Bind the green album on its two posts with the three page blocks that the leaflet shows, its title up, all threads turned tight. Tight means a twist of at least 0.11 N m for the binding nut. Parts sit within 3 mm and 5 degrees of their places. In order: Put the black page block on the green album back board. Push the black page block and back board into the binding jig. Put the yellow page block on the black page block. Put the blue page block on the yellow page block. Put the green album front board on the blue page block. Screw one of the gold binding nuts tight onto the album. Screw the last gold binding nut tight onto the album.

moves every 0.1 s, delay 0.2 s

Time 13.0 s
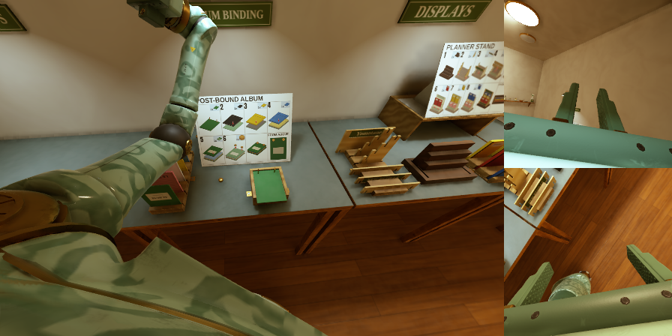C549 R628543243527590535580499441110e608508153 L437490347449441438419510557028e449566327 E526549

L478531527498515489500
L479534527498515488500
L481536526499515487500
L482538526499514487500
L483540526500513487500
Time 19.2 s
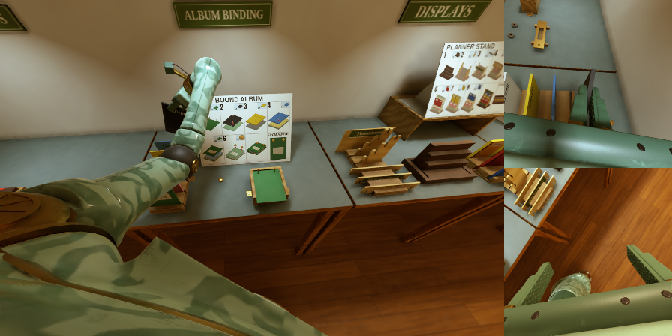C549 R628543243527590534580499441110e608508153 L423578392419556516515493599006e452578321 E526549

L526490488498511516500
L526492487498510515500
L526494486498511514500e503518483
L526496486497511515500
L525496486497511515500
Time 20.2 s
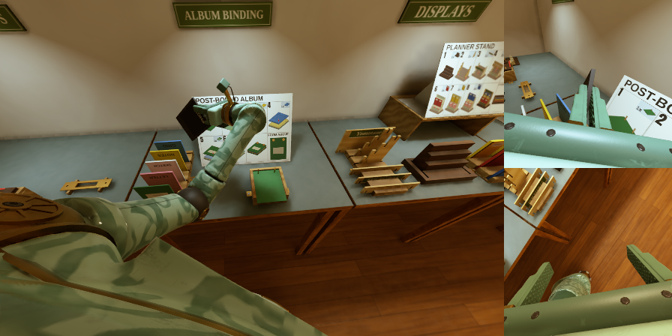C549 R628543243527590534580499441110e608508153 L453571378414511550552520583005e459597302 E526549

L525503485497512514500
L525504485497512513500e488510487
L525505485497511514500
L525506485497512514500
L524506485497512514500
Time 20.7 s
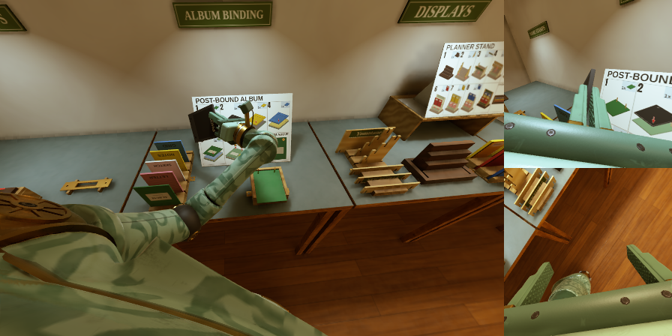C549 R628543243527590535580499441110e608508153 L466572371426495567561538570005e455604293 E526549

L524507485497512513500
L525508485497512513500
L525509485497512514500
L524510485496513514500
L524511485496513513500
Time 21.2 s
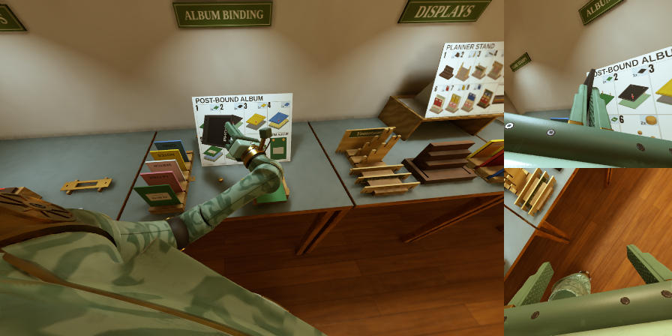C549 R628543243527590535580499441110e608508153 L481577362448482584562560551005e449608286 E526549

L523511485497513513500
L524512485497513513500e485500498
L523513484497513513500e486500499
L522514484496512513500e487500498
L522515484496513513500
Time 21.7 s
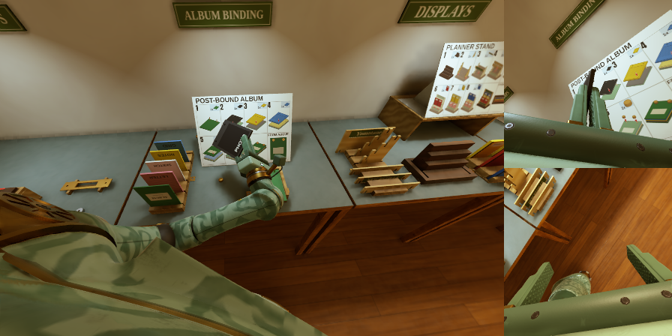C549 R628543243527590535580499441110e608508153 L495584353475479595555578532005e441610282 E526549

L522515485497513513500
L522516485497513513500
L521517484497513513500
L520519484496514512500
L519520485496514512500
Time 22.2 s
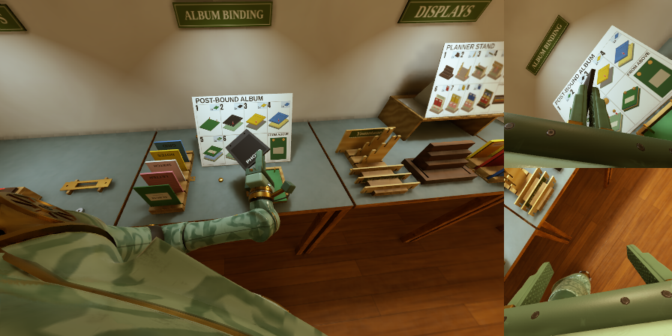C549 R628543243527590535580499441110e608508153 L507592345504483598539591515005e434609281 E526549

L519521485497513513500
L518523485497513513500
L516524485496513512500
L514525486496513512500
L512526488497513511500
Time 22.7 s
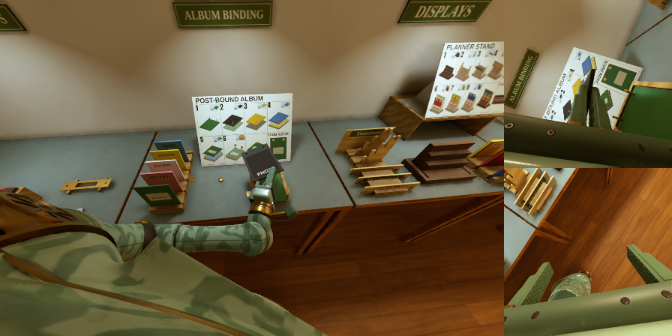C549 R628543243527590535580499441110e608508153 L517604336531494595518598500005e429608282 E526549

L508523491497511509500e491493511
L504519493498508507500e494494509
L502515496
L500511499
L500506500499500500500
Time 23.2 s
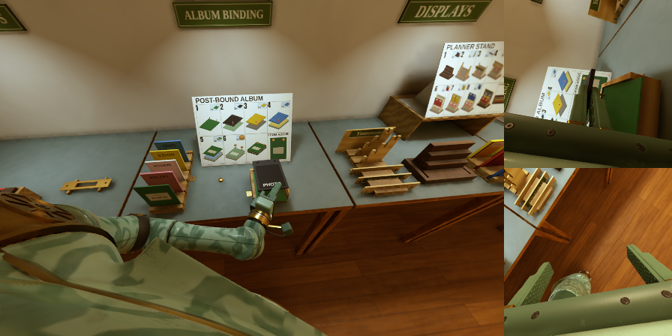C549 R628543243527590535580499441110e608508153 L522617331549505587501600494005e424605286 E526549

hold
hold
hold
L500499500501500500500
hold
hold
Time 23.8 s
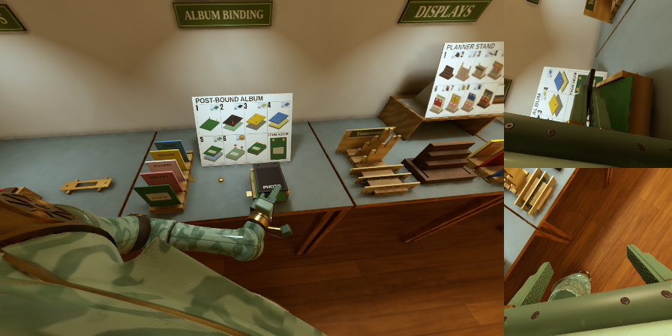C549 R628543243527590535580499441110e608508153 L522619331549506587501600493005e424605286 E526549

L500502498
L500504497499501500500
L500505497
L500505497
L500506498
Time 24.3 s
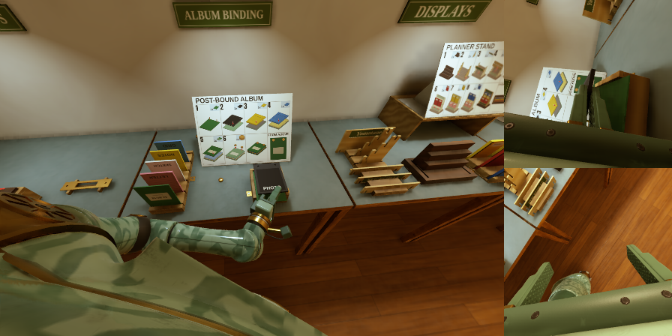C549 R628543243527590535580499441110e608508153 L523620330550506587501600492005e424605286 E526549

L500505499
L500504500
L500503500
hold
hold
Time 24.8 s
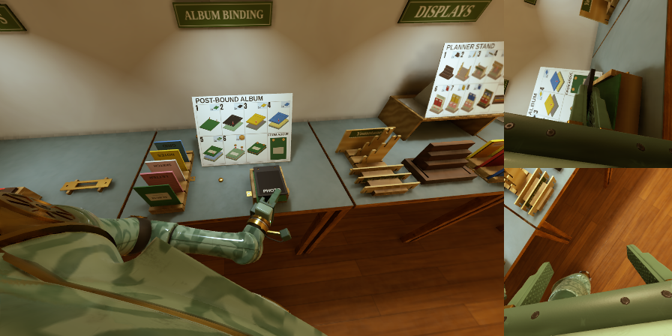C549 R628543243527590535580499441110e608508153 L523623329550506586501600492005e424605285 E526549

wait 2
L500500500499500500500
L500503501498500500500
L500505501498500499500
L500506501
L499506500499500500500
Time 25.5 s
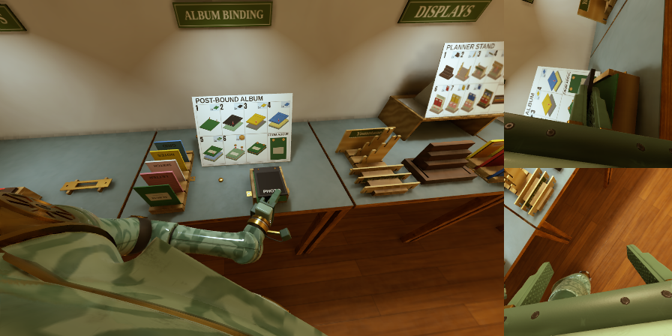C549 R628543243527590535580499441110e608508153 L523624330550508586501600490005e425605285 E526549

L499505500
L500504501
hold
hold
hold
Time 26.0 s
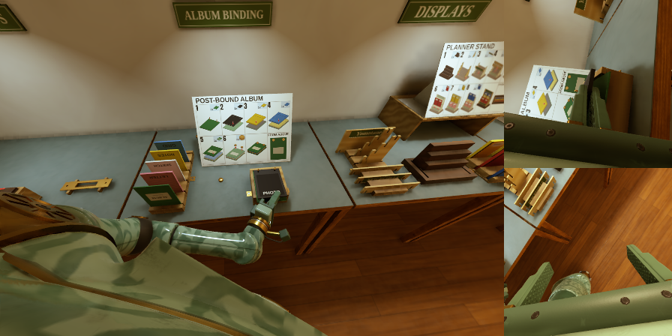C549 R628543243527590535580499441110e608508153 L523627330550509586501599489005e425606285 E526549

L499500501499500500510
L499500501500500500507
L500499500500500500500
hold
hold
L500497499
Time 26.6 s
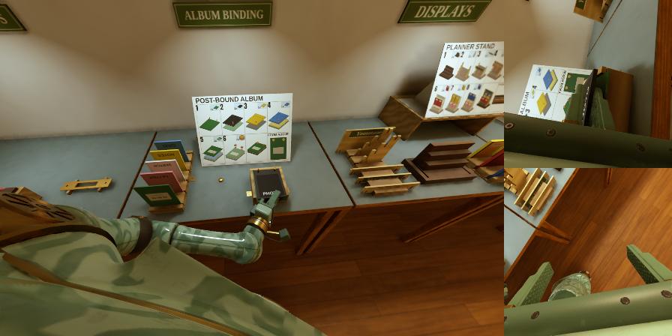C549 R628543243527590535580499441110e608508153 L523627330550509586501599488013e425606285 E526549

L501495493
L501496483
L498493482501498498515
L490486491503495494500
L483481502504493490500
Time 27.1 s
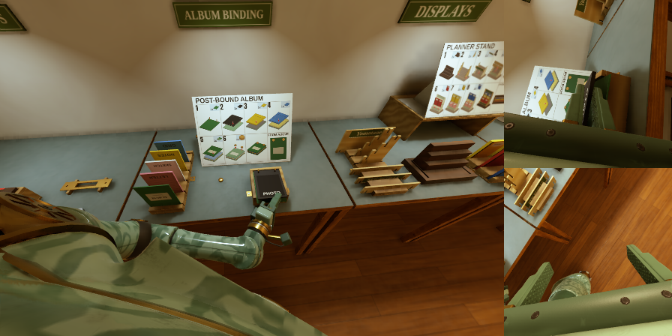C549 R628543243527590535580499441110e608508153 L523626325550509586502599488013e425606283 E526549

L478478509504490488500
L475478512504488487500
L476478511504488486500
L476479511504487486500e500502495
L476481511503487486500
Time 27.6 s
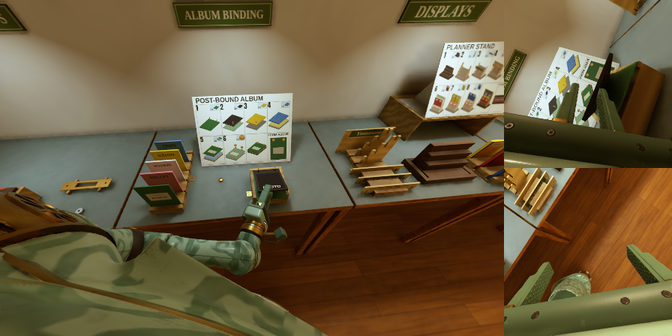C549 R628543243527590535580499441110e608508153 L512615328535495594523597497028e422607278 E526549

L476482511503487486500
L477483511503486487500
L477484511503486487500
L476485511503486487500
L476487512503486487500
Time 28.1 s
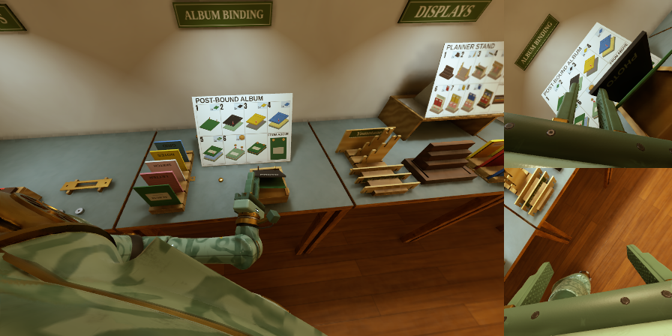C549 R628543243527590535580499441110e608508153 L500605334508484598546588511027e423609275 E526549

L477488512503486487500
L477488512502486487500
L477489512502486487500
L477489511502486488500
L477490510502486488500
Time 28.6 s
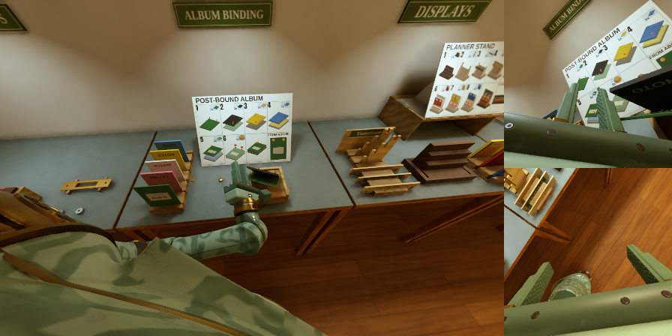C549 R628543243527590535580499441110e608508153 L487597340479481596561574528028e427611271 E526549

L477490510503486488500
L477491510503486488500
L477492510502486487500e515501504
L477492510502486487500
L477493510502486488500
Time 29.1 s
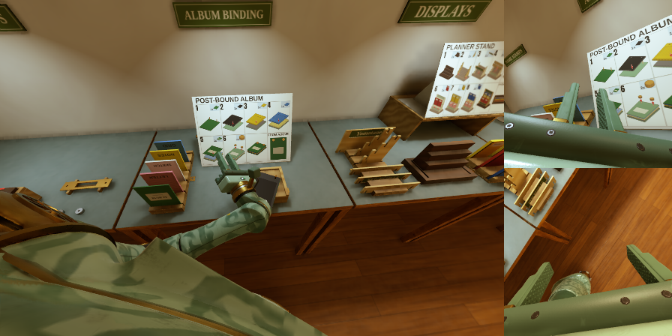C549 R628543243527590535580499441110e608508153 L474592345451485586566557549028e435613270 E526549

L477494510502486488500
L477495510502486488500
L477496511502486488500
L477497511502486488500
L477497510502485488500
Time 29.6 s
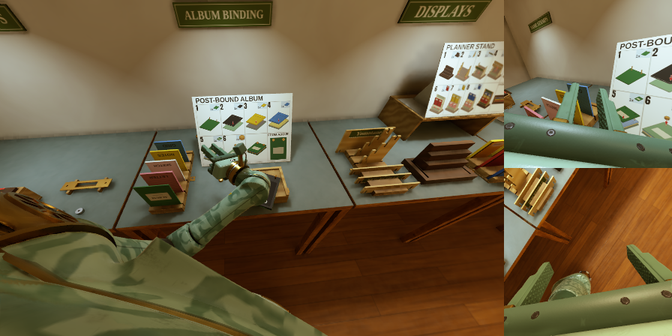C549 R628543243527590535580499441110e608508153 L461589351428496569562539568028e444613273 E526549

L477498510502485488500
L477499511502486488500
L477500511503486488500
L477501511503486488500
L478502511502486488500
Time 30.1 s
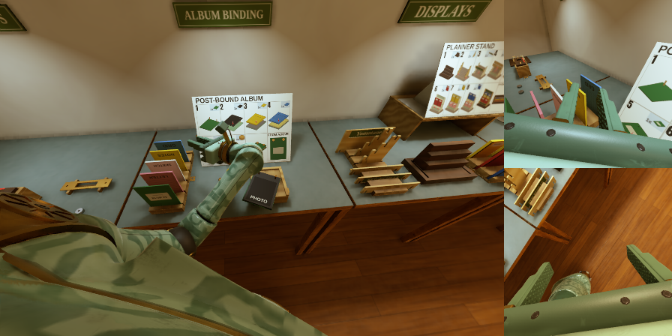C549 R628543243527590535580499441110e608508153 L448588357412512547548523585028e453610280 E526549

L478503510502486489500
L478505510502486489500
L478507510503486488500
L479508509503486488500e508487518
L480510508503486488500e510487517
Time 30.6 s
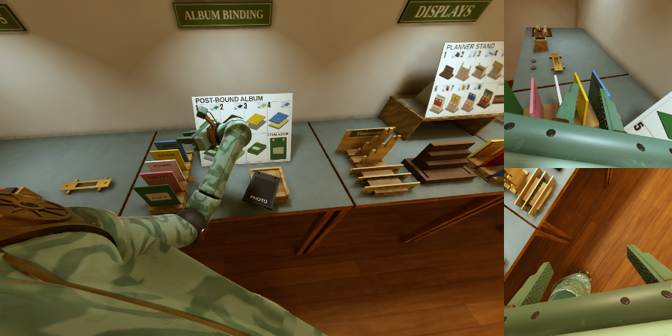C549 R628543243527590535580499441110e608508153 L436590363407530523527510596028e459605290 E526549

L482513506502486489500e512487515
L484515504502486489500e508487515
L487515502503487489500e505488514
L490514500503488491500e506490511
L494512499502491493500e506493507
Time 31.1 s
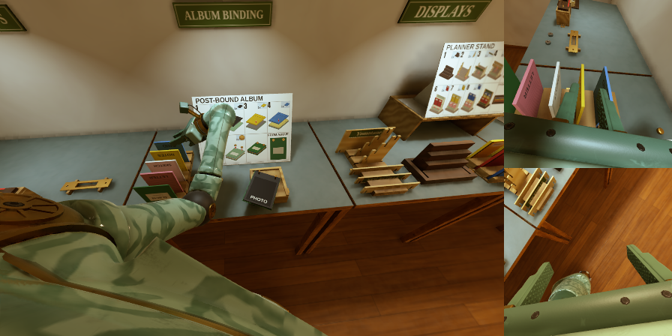C549 R628543243527590535580499441110e608508153 L426597367412547502504503600028e463598300 E526549

L497508499501494495500
L498504499
L498501499500499499500
hold
L500499500
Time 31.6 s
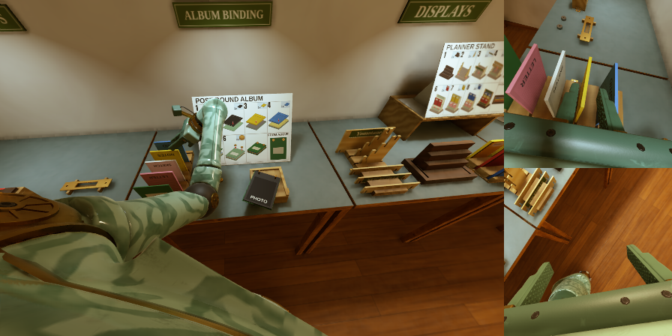C549 R628543243527590535580499441110e608508153 L423602366418557491489500599028e465594303 E526549

hold
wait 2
L500498500500503502503
L501496501499505504500
L501495501498507507500
L502494501498509508500
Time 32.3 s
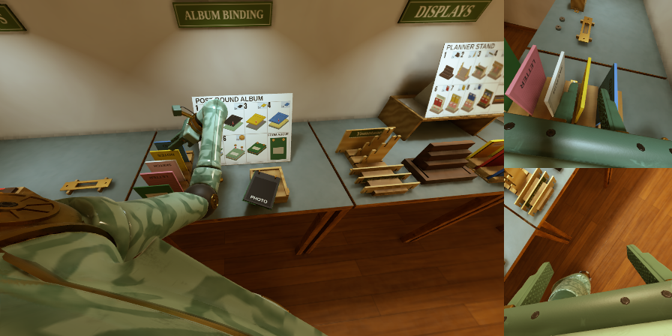C549 R628543243527590535580499441110e608508153 L423602366417556492491500600031e465595303 E526549

L502493500497511510500
L503492499497513512500
L504492499497514512500
L505493499497514512500
L505494498497514512500
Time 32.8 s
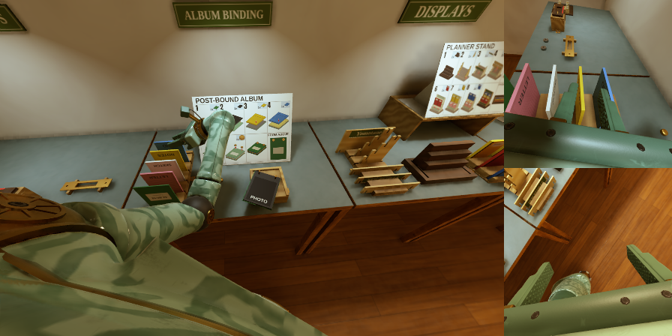C549 R628543243527590534580499441110e608508153 L425598367409540508511506599031e462600297 E526549

L506495497497514512500
L507496496497514512500
L507497495498515512500
L508498494498515511500
L509498493498514511500
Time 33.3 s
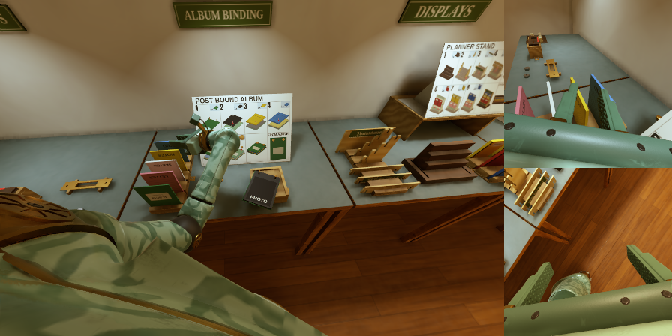C549 R628543243527590534580499441110e608508153 L429595365407520531534517592031e455607286 E526549

L510499493498514512500
L510500492498514512500
L511501491499514511500e469503482
L511501490499515511500
L512502489498515512500
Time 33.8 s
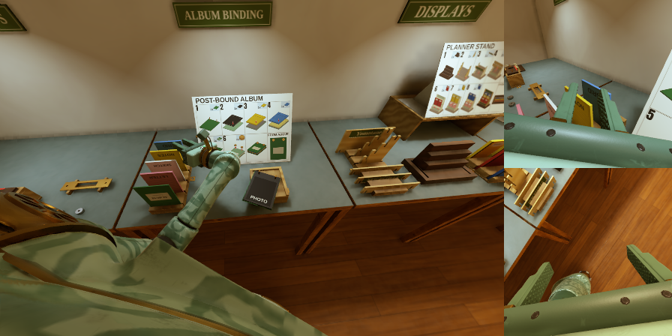C549 R628543243527590535580499441110e608508153 L434595361417503555553530579031e442612275 E526549

L513503489499515512500
L514504489499514511500
L514505488499514511500
L515505486499515511500
L515506486499515512500
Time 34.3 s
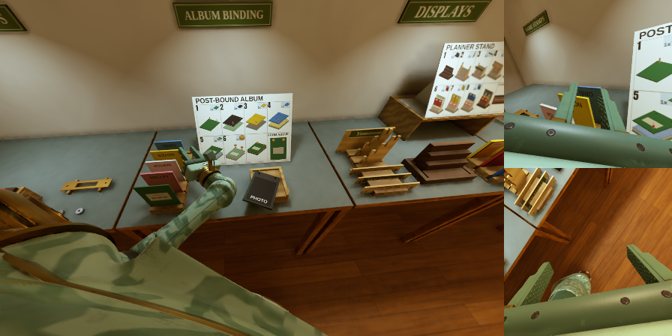C549 R628543243527590535580499441110e608508153 L442597355436489576565545561031e426612265 E526549

L516507485500515512500
L517508485500515511500
L517509484500514511500
L517509484500514512500
L518509483500515512500
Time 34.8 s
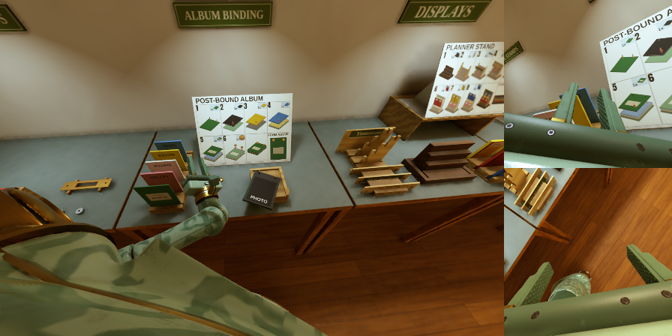C549 R628543243527590535580499441110e608508153 L451601347464479591569560541031e411607260 E526549

L518510483500515511500
L519511483500515511500
L520511482500515512500
L520512482500514512500
L519513482501514512500
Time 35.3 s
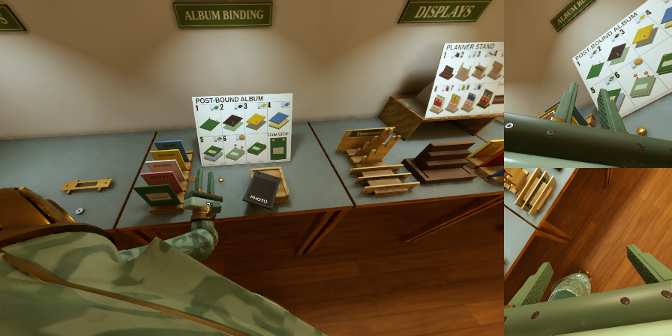C549 R628543243527590535580499441110e608508153 L461607338496474597563575522031e401601258 E526549

L520513482501515512500
L520512483500515512500
L520513483500514512500
L521513483501514512500
L521513484501514512500
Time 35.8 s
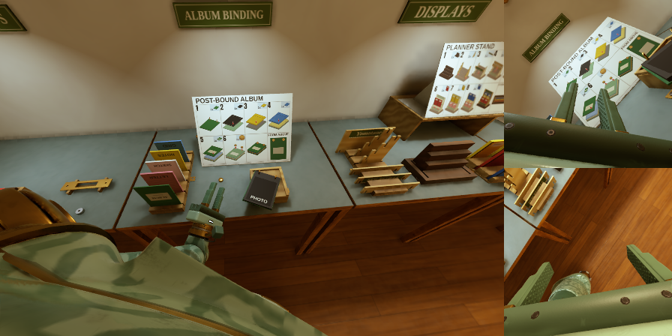C549 R628543243527590535580499441110e608508153 L472614328527477593548587508031e395596260 E526549

L521514485501514513500
L521514486501514513500
L521513487501514513500
L520513489501514513500
L520512491501514513500
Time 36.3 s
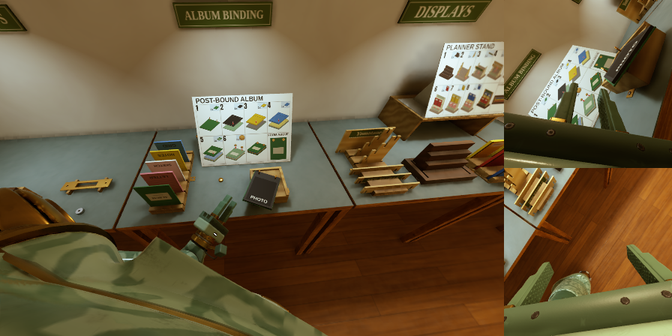C549 R628543243527590535580499441110e608508153 L484621319555485582527596500031e392593264 E526549

L520511494501514513500
L520510496501513513500
L517508499501511512500
L514506501501509510500
L510504502501507507500
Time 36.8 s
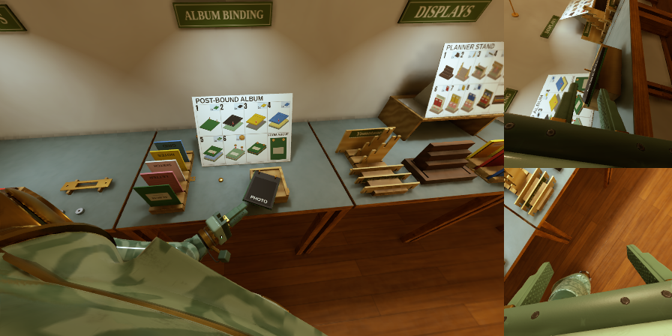C549 R628543243527590535580499441110e608508153 L495628315575499566502600498031e392591271 E526549

L506502502501505504500
hold
L500500501500501501500
L500499500
L500499500
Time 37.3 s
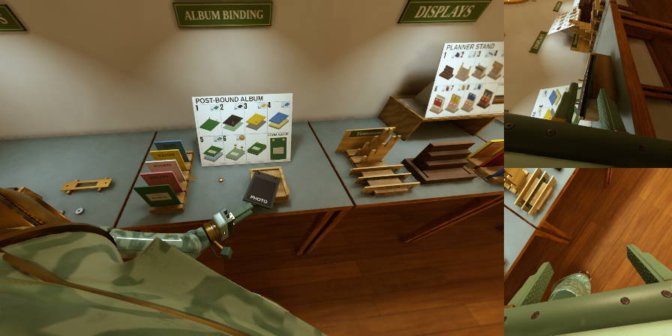C549 R628543243527590535580499441110e608508153 L499630316581506558493600500031e392590275 E526549

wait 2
L504500503
L510501507
L514501510
L515501510
L512501508
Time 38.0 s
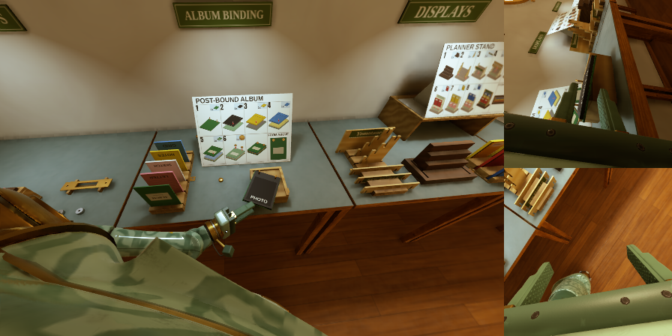C549 R628543243527590535580499441110e608508153 L501630318581506558493600500031e394591276 E526549

L508500505
L504500503
L501500501
hold
L500500499500500500469
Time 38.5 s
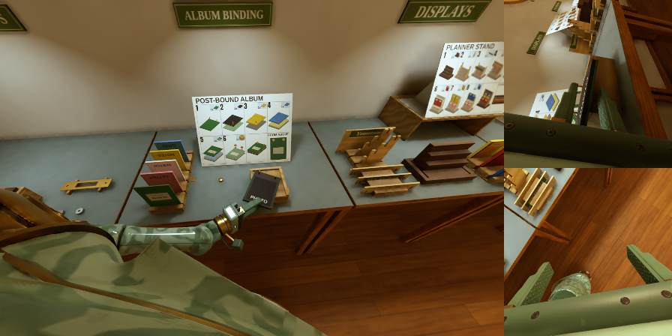C549 R628543243527590535580499441110e608508153 L506630322581506558493600500031e398595277 E526549

L500500499
hold
hold
hold
hold
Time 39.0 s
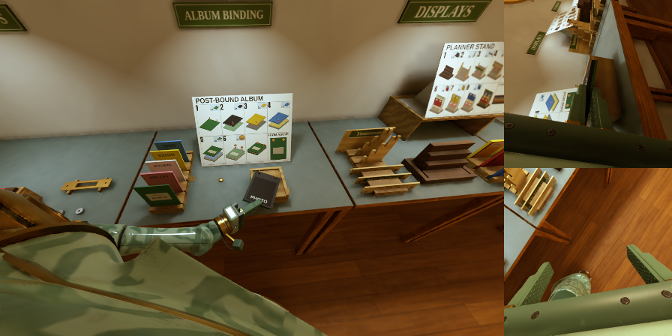C549 R628543243527590535580499441110e608508153 L507630322581506558493600500008e398595277 E526549

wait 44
L500499500500499500500
Le501501501
L502499500500498501500
L504499501501496501500
L505498500501494501500
L507498500501493501500
L509499501501491501500
